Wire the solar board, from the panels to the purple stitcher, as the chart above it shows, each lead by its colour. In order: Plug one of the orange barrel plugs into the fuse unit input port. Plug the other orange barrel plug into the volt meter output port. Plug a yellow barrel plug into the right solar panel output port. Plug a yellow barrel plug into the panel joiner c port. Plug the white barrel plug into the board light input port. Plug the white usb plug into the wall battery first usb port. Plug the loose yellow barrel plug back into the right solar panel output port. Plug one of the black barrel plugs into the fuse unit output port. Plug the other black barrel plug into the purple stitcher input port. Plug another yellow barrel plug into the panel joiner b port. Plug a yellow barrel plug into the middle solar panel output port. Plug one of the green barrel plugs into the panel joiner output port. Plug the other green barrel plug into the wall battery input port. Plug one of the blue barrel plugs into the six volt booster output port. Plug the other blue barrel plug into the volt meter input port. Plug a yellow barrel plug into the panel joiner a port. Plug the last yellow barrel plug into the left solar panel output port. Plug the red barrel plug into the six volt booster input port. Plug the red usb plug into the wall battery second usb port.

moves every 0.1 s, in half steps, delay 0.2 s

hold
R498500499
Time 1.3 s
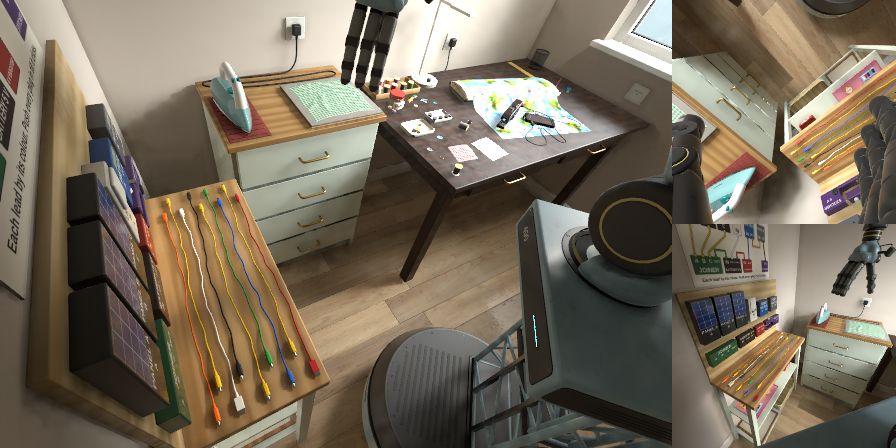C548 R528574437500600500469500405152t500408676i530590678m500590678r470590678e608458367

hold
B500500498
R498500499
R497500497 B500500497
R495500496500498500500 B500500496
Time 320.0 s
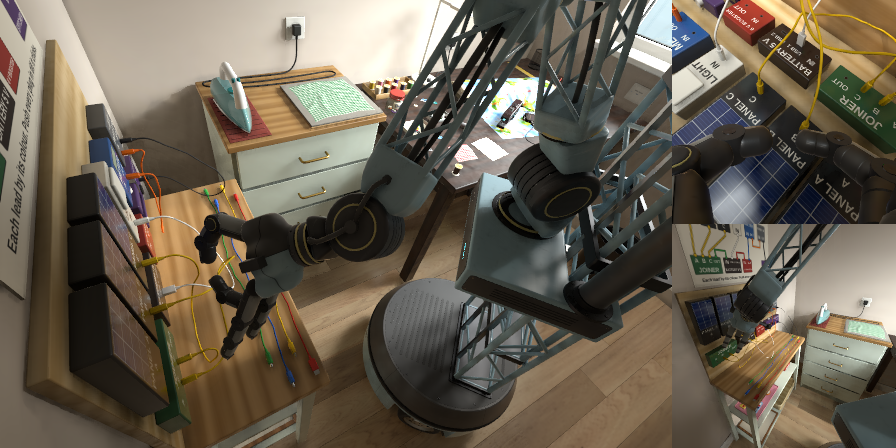C548 R464613325418556509537566434020t500478658i530625656m500521660r470625657e584493377

R512490508
R503496503
hold
R500500500
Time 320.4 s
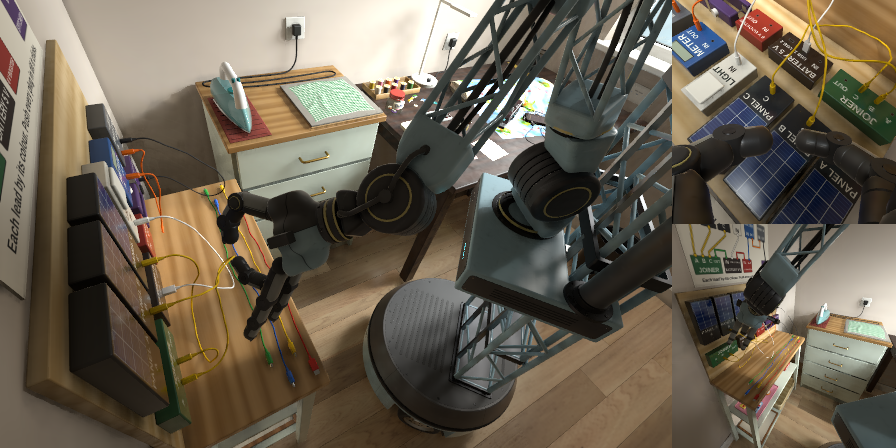C548 R470608328418556509537565434020t500478658i530625656m500521660r470625657e591490378

Rt500499500
R504506501503498500500
R507514501507496501500
R514526502511490502500
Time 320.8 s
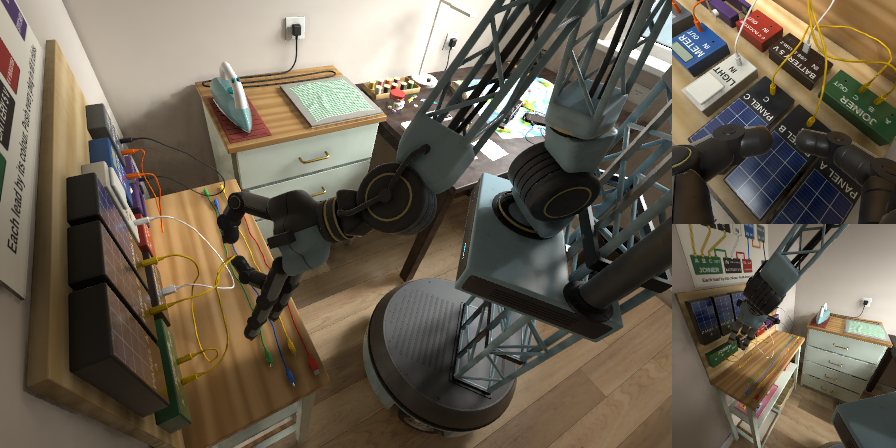C548 R470608328418556510537566434020t500478658i530625656m500521660r470625657e591490378

R520538504517486502500
R529550507521482500500
R533560508525480498500
R536564507525476495500
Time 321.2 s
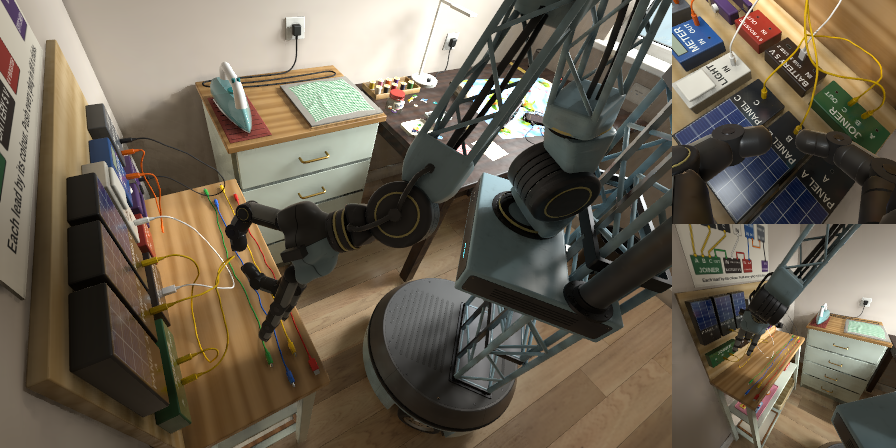C548 R475616329417555508543573447020t500477658i530625656m500521660r470625657e587492377

R537566506523474491500
R537566506519476487500
R534566506516476482500
R532562506510476477500
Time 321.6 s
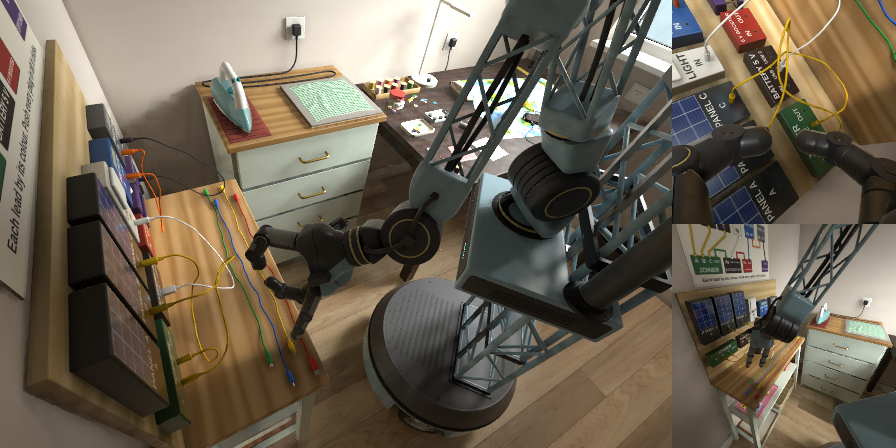C548 R481629330418557504553578468020t500477658i530625656m500521660r470625657e583494376

R529556507504476474500
R524554505501476472500
R517552502498478469500
R510548501494480468500
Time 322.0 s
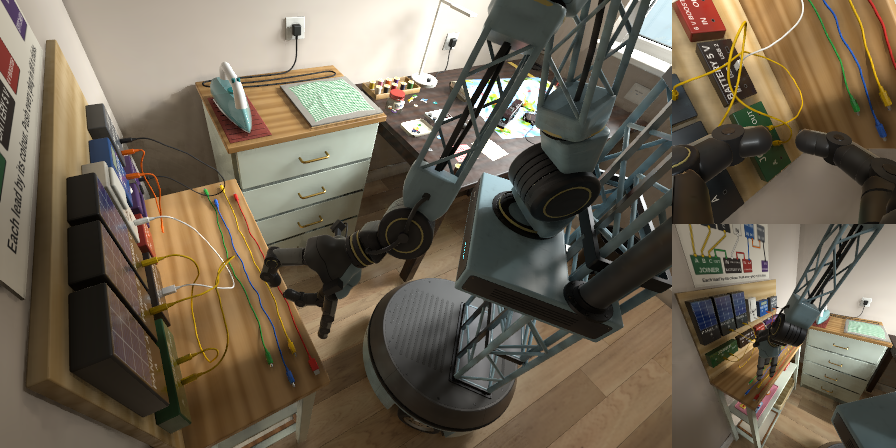C548 R489644331431572493572568485020t500477658i530625656m500521660r470625657e578495379

R506546500488480468500
R503542500487480470500
R503540500485480468500
R503536497484482470500
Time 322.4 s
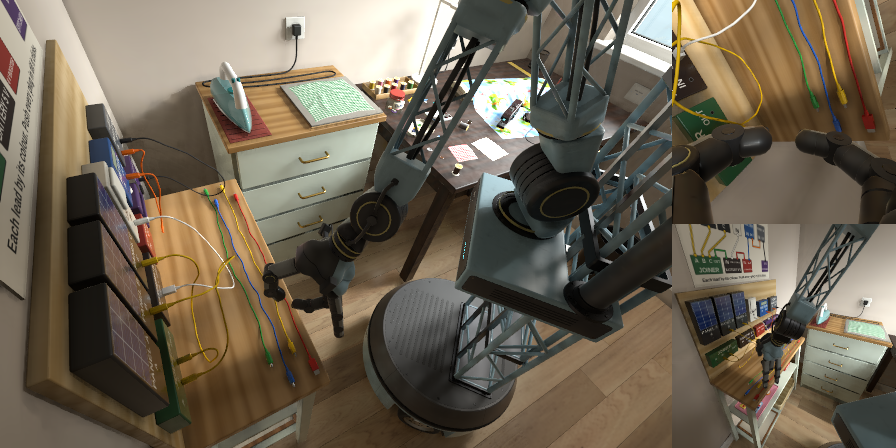C548 R491654331448583481585551492020t500477658i530625656m500521660r470625657e574497383

R500538500484482470500
R498536499481482470500
R498534499478484470500
R500534500477484472500
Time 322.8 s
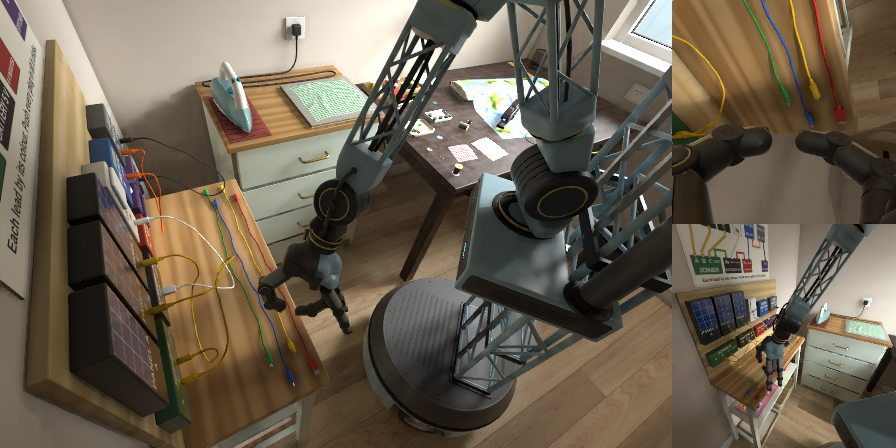C548 R492663330474590464596528501020t500477658i530625656m500521660r470625657e562504390

R498534499478484473500
R497534497477486475500
R494534498477486475500
R488534495478486476500
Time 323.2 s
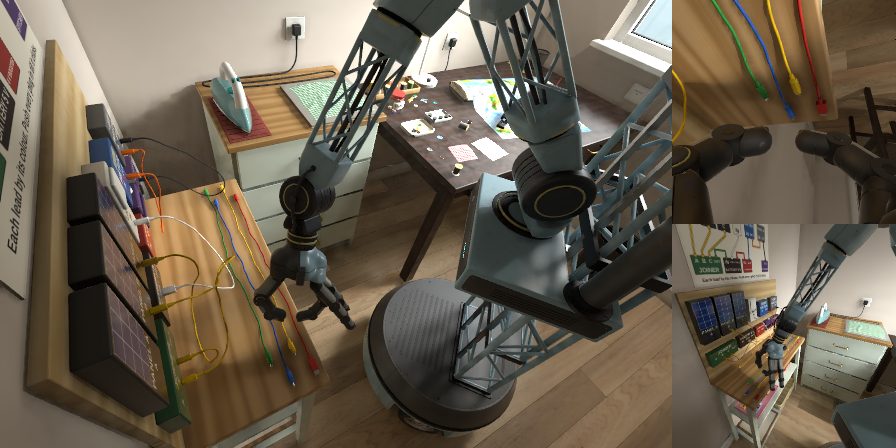C548 R493670329494587450599511509020t500477658i530625656m500521660r470625657e552512396

R479534490480488480500
R469536484483492483500
R459534480486494485500
R457528479489496491500
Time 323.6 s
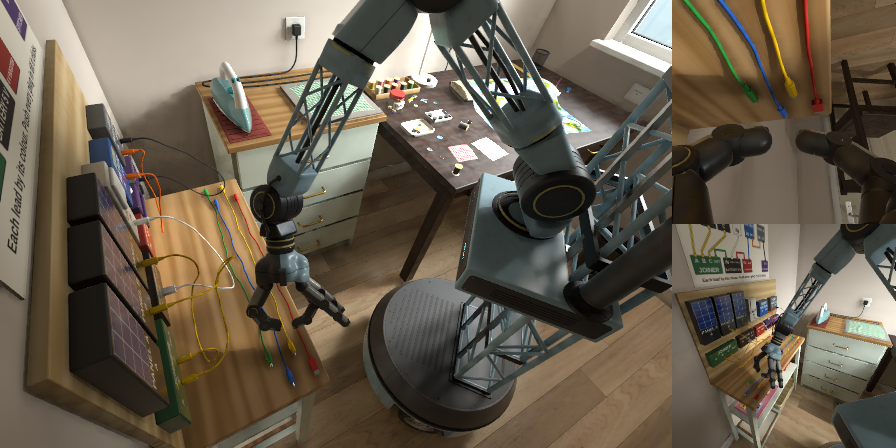C548 R490678327513578438598497517020t500477658i530625656m500521660r470625657e538526402

R460522481493498496500
R471516488496498499500
R482510490497500497500
R491504495
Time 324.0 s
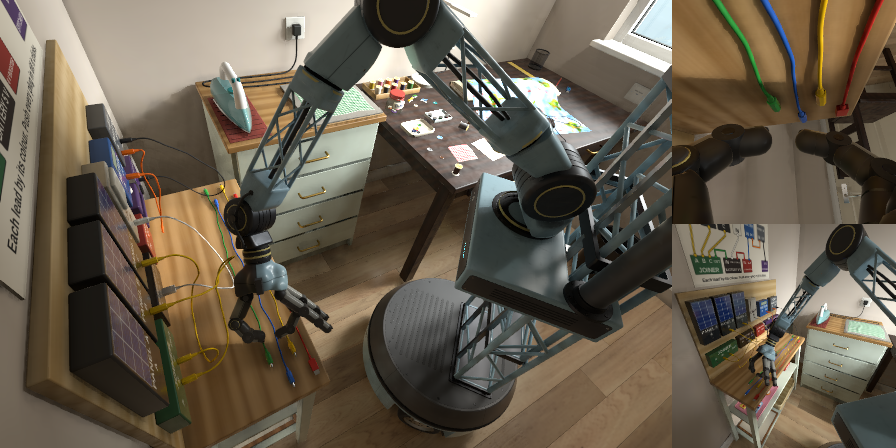C548 R481684323521572434597491521020t500477658i530625656m500521660r470625657e527540401

R497500500
hold
hold
R501504496
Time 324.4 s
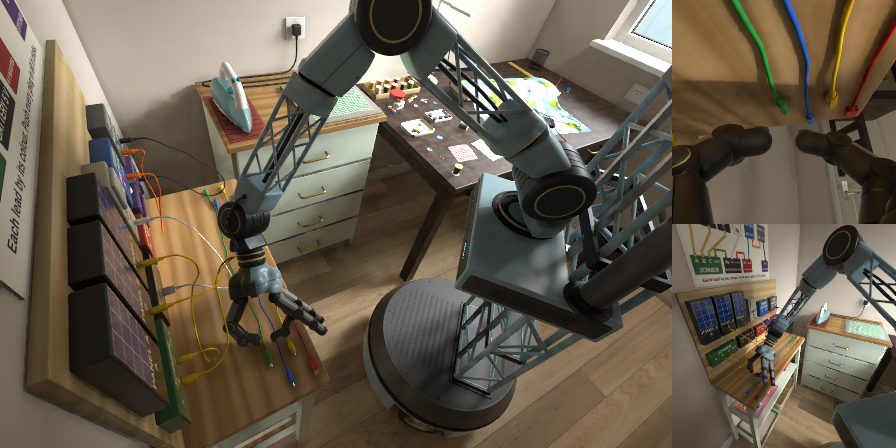C548 R480684322521571433597491521020t500477658i530625656m500521660r470625657e526542401

R504512490
R506522484500502500500e490516502
R507526480e487520502
R506526481500502500500
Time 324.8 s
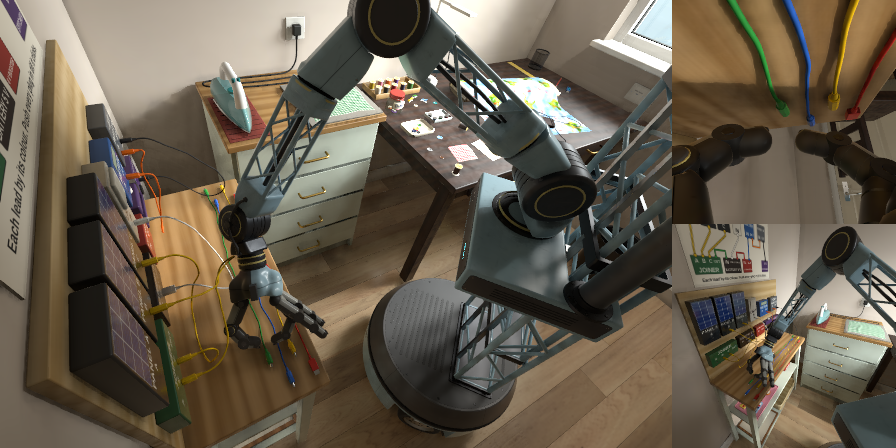C548 R481687320521571433597491520020t500477658i530625656m500521660r470625657e525543400

R505526486
R502522494
R500516500
R500512500
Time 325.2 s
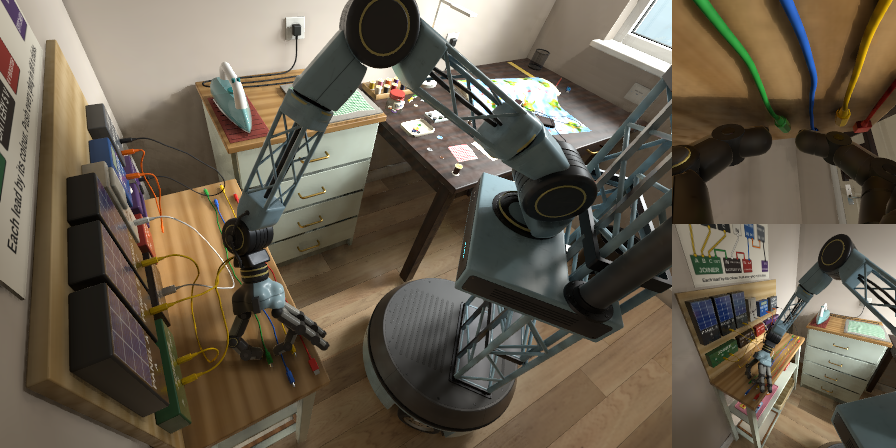C548 R482692317521571433598490520020t500477658i530625656m500521660r470625657e523547400

R500508500
R502506501
R502506501500502500500
R502504501
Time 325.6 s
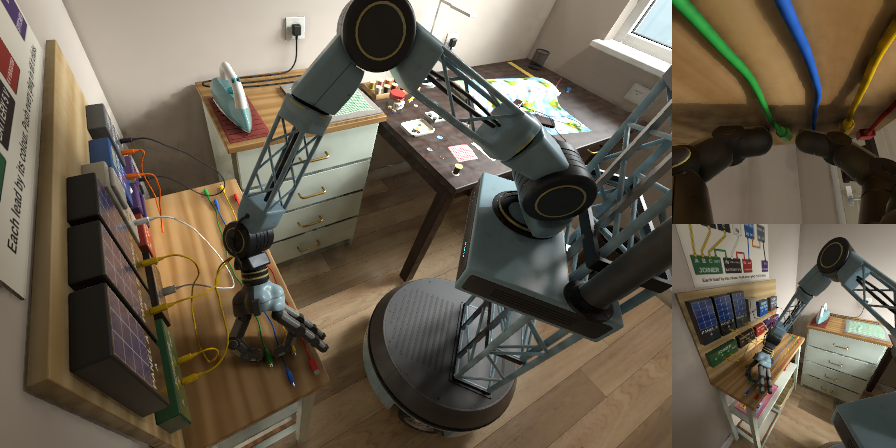C548 R481694317520571433598491520020t500478657i530625656m500521660r470625657e522549400

hold
hold
R502506501t500503501m500496500
R502508501t500504501m500495500
R502510501m500495500
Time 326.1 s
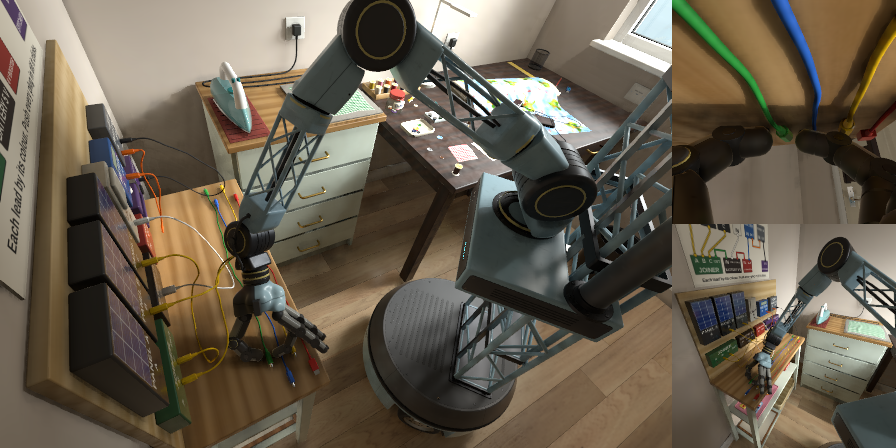C548 R481694317519571433598492519020t500478657i530625656m500520660r470625657e522549400

Rt500503501m500495500
Rt500503501m500495500
Rt500503501m500495500
Rt500503501m500495500
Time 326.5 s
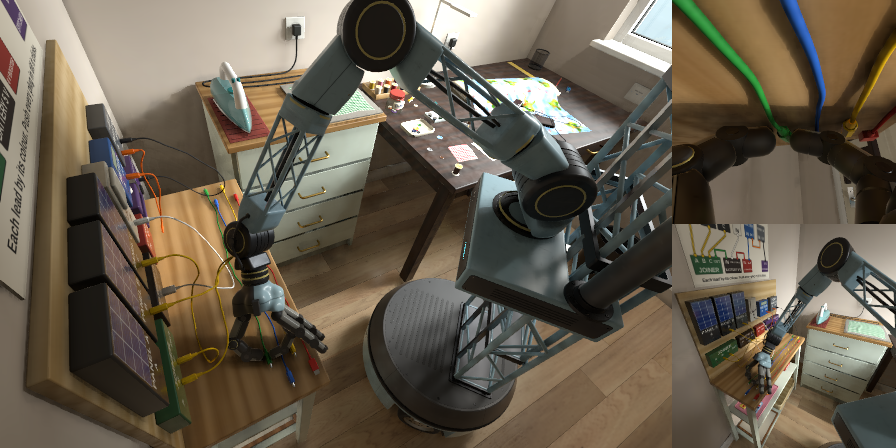C548 R481694317519571433598492519011t500481657i530625656m500514660r470625657e522549400

Rt500499500i500499501m500499499
R506506502t500503498i500496503m500492495r500497503
R504500501t500508496i500493506m500485490r500493506
R504492501t500512494i500493506m500481488r500493506
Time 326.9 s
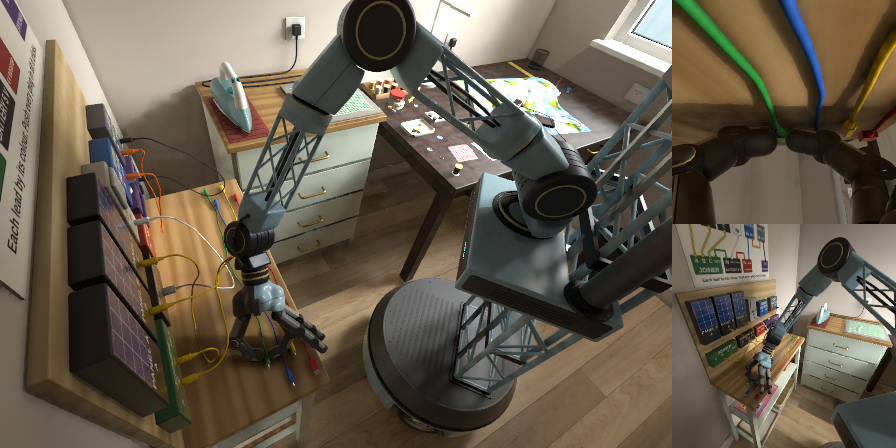C548 R481694317519572433598492519006t500481657i530624657m500511660r470624657e522549400

R503484500i500492506r500492506
R500476500t500511495i500492506m500485491r500492506
R500472500t500507497i500492506m500490495r500492506
R504468495t500506497i500492505m500491495r500492505
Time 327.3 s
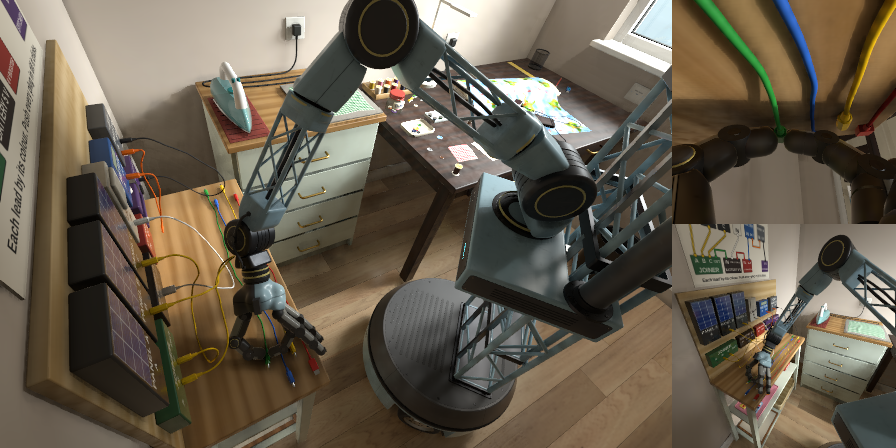C548 R481691317519571433598491519005t500482657i530615665m500510660r470615665e523546400

R508470488i500492505r500492505
R515478471i500492505r500492505
R524486452i500492505r500492504
R531492437i500492504e503494476
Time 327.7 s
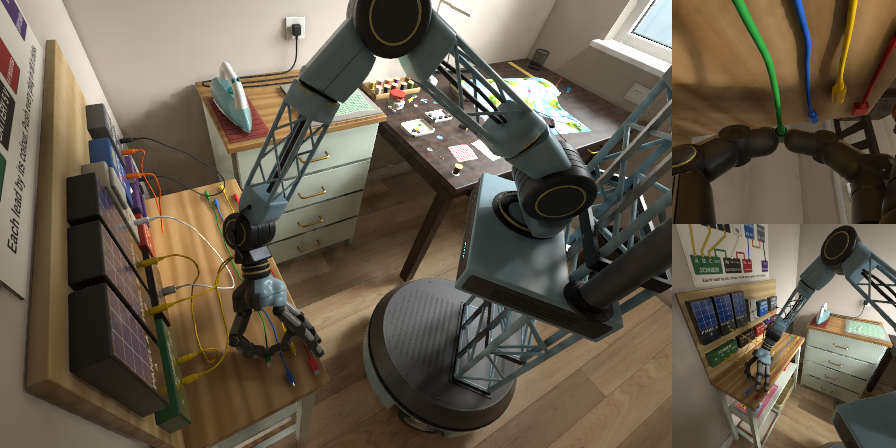C548 R482685315519571433598491519004t500483657i530606670m500510660r470606671e525542399

R535494430e502496473
R536496428r500495502e501496469
R537496427i500497501e500498466
R537498427e500498466
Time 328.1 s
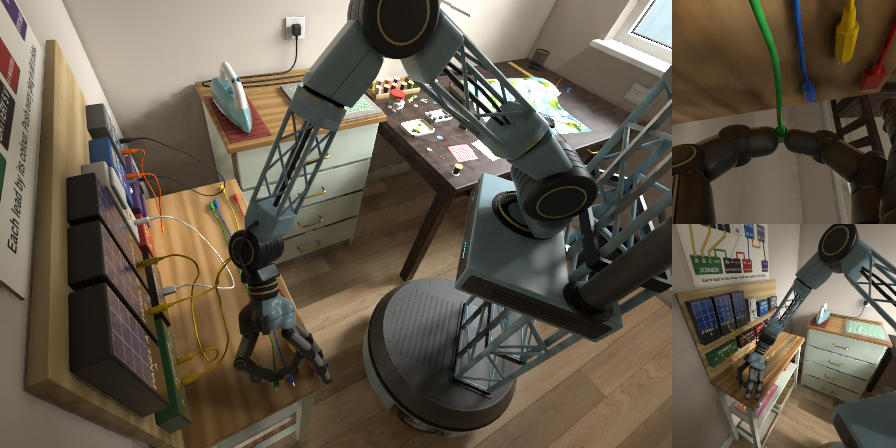C548 R490684299519571433598491519004t500483657i530597675m500510660r470598675e526540391

R538498429e500500466
R532496435e501500469
R526496449e500500473
R515498471e499500486
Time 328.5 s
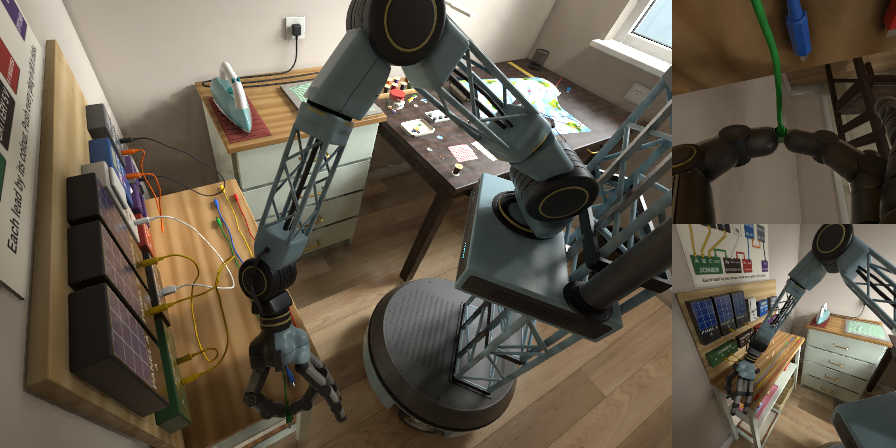C548 R498683284520571433598491519004t500483657i530595676m500510660r470595676e526540384

Re500502497
hold
hold
hold
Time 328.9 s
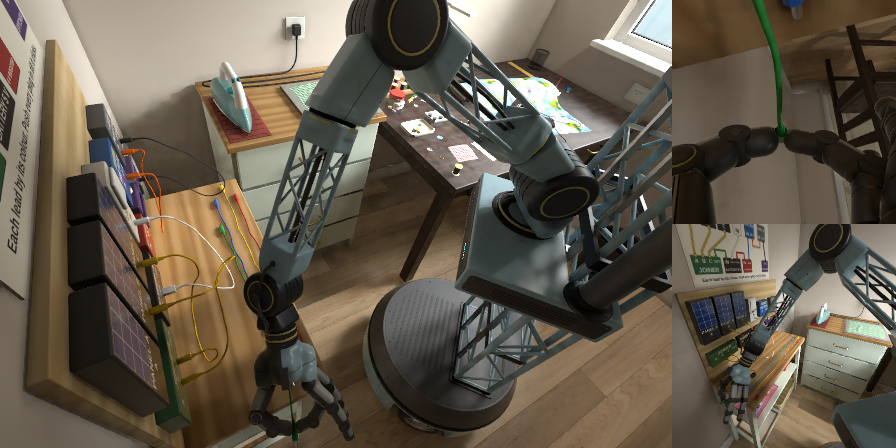C548 R500683280519571433598491519004t500483657i530595676m500510660r470595676e526540382

R500496506501502498500
R498494514500506497500
R499488526501514496500
R497482537501520493500
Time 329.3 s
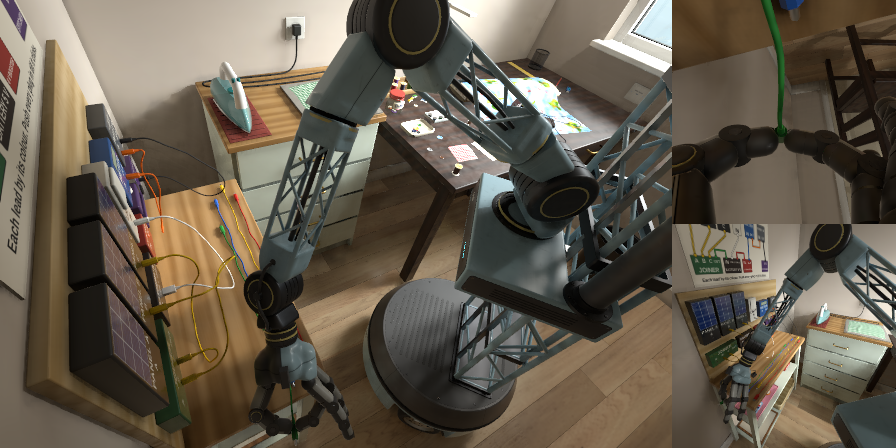C548 R500683281519571432598490517004t500483657i530595676m500510660r470595676e527539383

R498474548499524492500t500507496m500490494
R496472560499530489500t500508496m500488493e521472564
R495468564499532486500t500509495m500486492e526470568
R496468563499532486500t500510494m500483490
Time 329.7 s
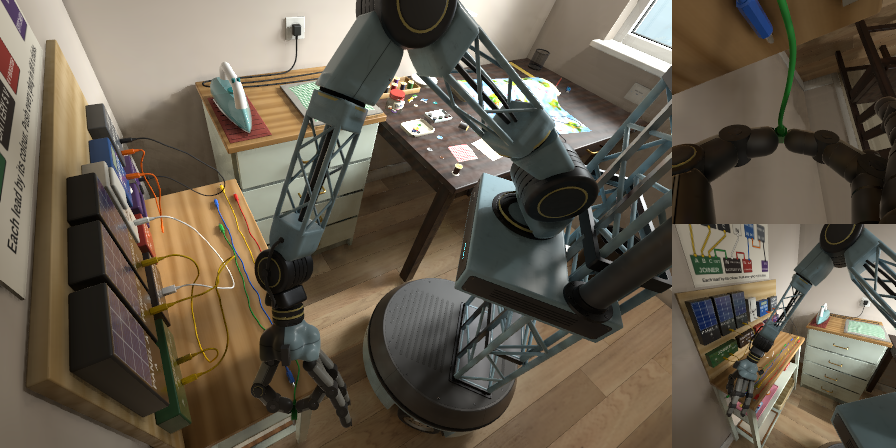C548 R499678291510570430599484498004t500483657i530595676m500510660r470595676e531534393

R496470563496532486500t500512493m500481488
R495470564495532485500t500513492m500480486
R490474560495532485500
R487478555493532486500t500514492m500478486
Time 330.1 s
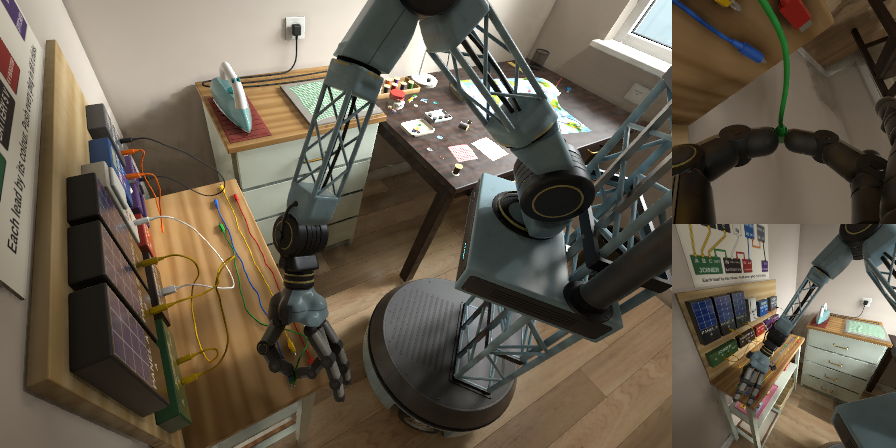C548 R497671305500568427593473474004t500483658i530595676m500510660r470595676e538528407

R481484550492532485500
R478488547490530484500
R473494543489530485500e508510552
R470496540489530485500e505516555
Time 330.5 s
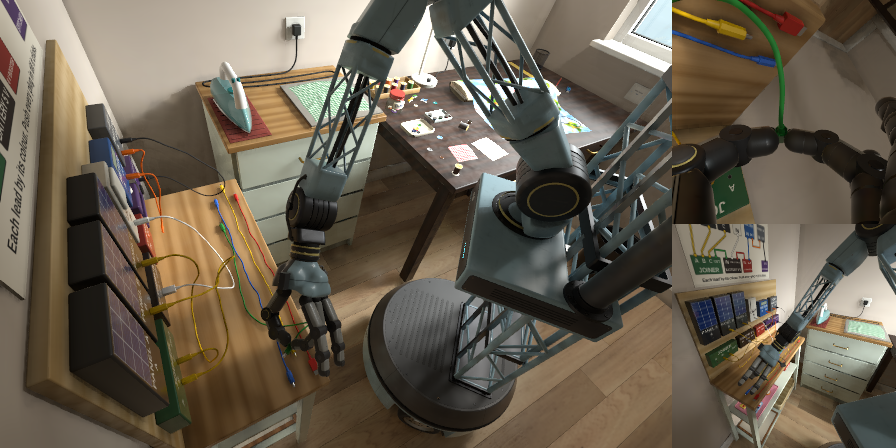C548 R493667316490565425580461455004t500483658i530595676m500510661r470595676e542526418

R470496540489530485500
R471496539488530484500
R470498540485530484500
R469496539485528484500
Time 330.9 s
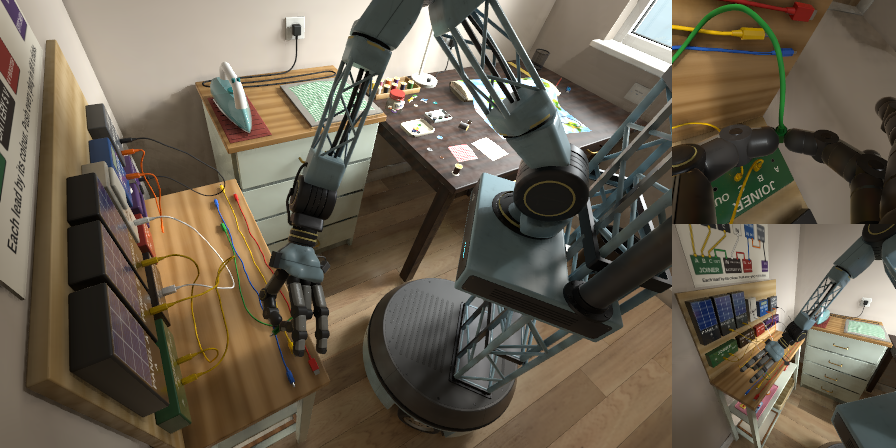C548 R488666324481561423565450444004t500483658i530595676m500510661r470595676e543528426

R465498528486524485500
R458500514488522487500
R447506497489518491500
R439506479492514493500
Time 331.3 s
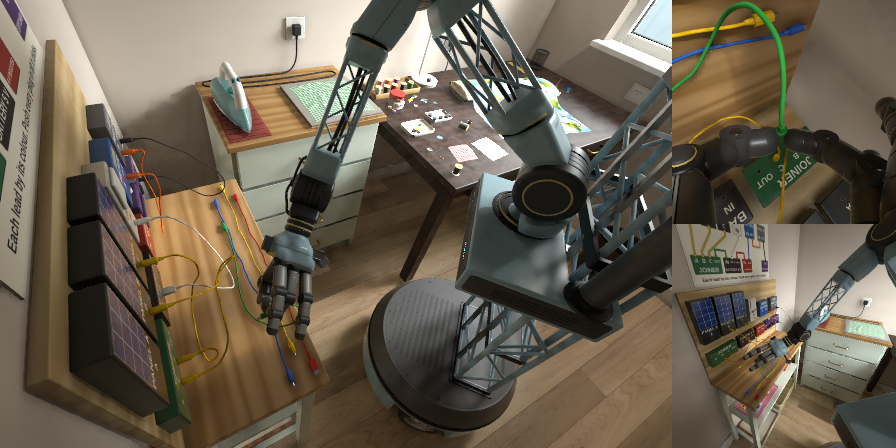C548 R479666331471555422544435438004t500483658i530595676m500510661r470595676e543533434

R435508462495510496500e464538487
R434508453497506497500
R439508457
R443504461
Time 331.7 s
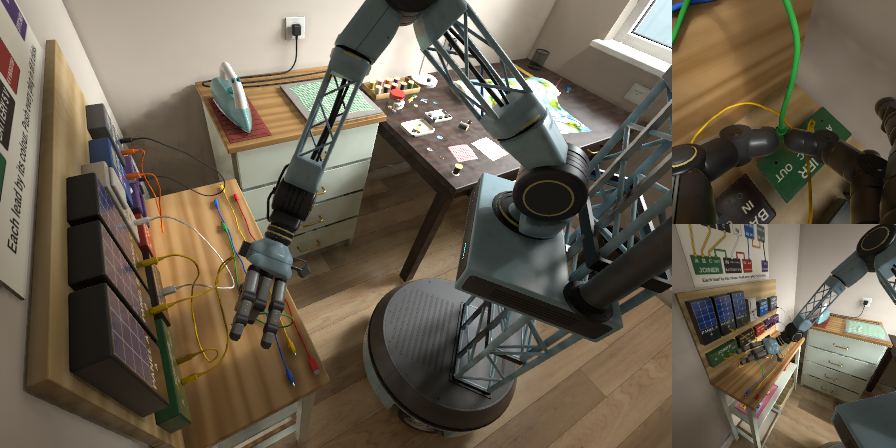C548 R465668324468553421537431438004t500483658i530595676m500510661r470595676e536540432

R453502472499502502500t500514492m500477485
R466500481
R478500489
R487498494t500512494i500498501m500481488r500498501
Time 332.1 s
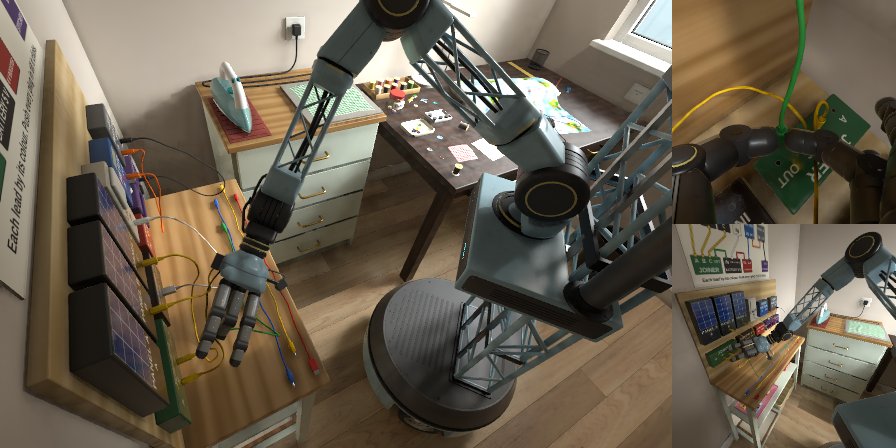C548 R455668318467552421536430439004t500483658i530595676m500510661r470595676e531544426

R494498498t500509496i500497501m500486492r500497502
Rt500508496i500498501m500488493r500498501
R500500500
Ri500501500m500487492r500501499
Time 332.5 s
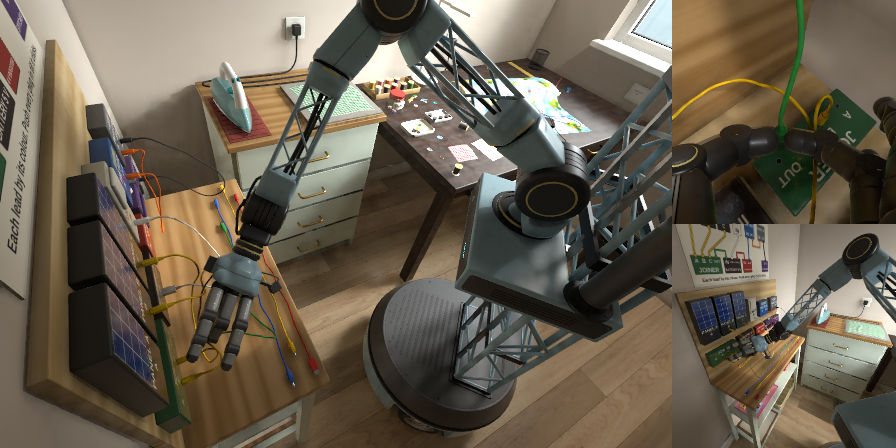C548 R453668317467552421536430438004t500483659i530593677m500510662r470593677e530545425

hold
hold
hold
R493496499
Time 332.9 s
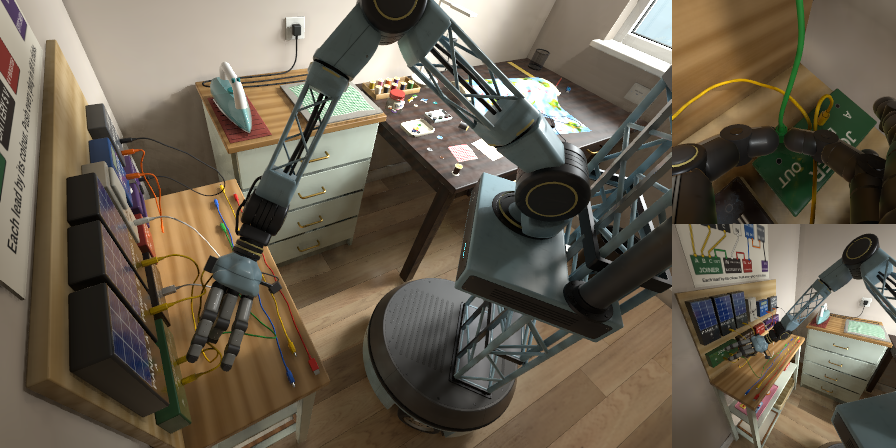C548 R453668317467552421536430438004t500483659i530594677m500510662r470594676e530545425

R484492500500498497500
R474486499497496495500
R469484499495496493500
R469488499497498495500
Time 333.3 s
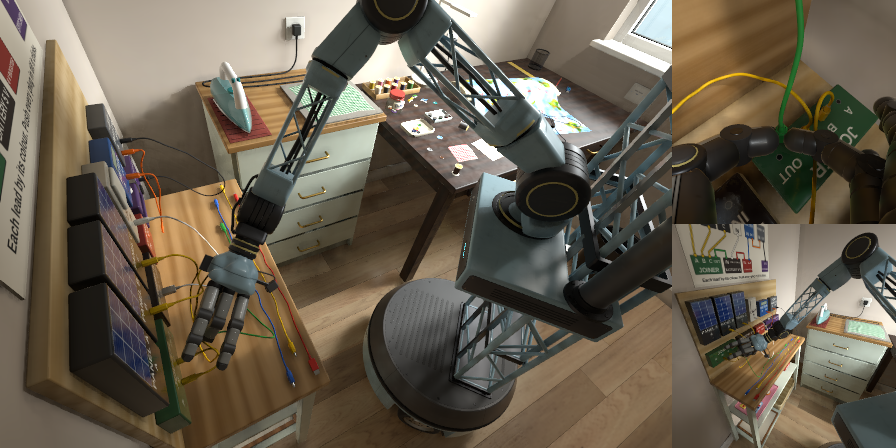C548 R450666317469552420536429440004t500483659i530594677m500510662r470594676e529544422

R476492495498500496500
R481496494
R487498494
R490498496
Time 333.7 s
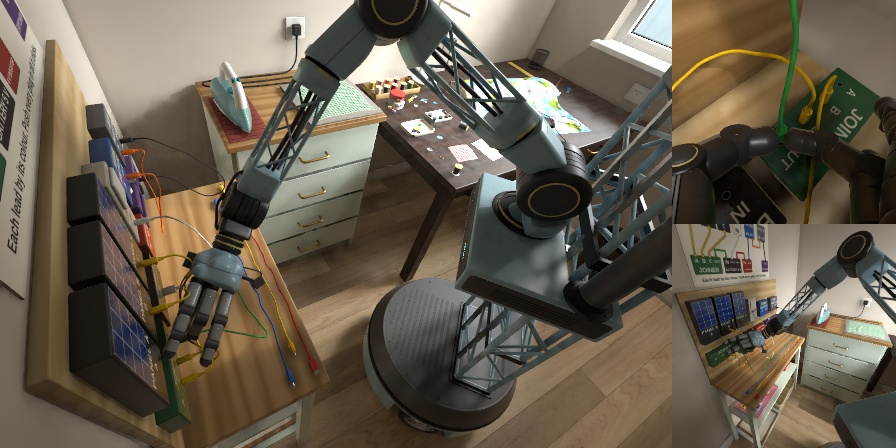C548 R445665316471551419534427441004t500483659i530594677m500510662r470594676e528544418

R491498498t500509495m500486492
Rt500510494i500501500m500484490
Rt500511494m500482489
Rt500513492m500480487
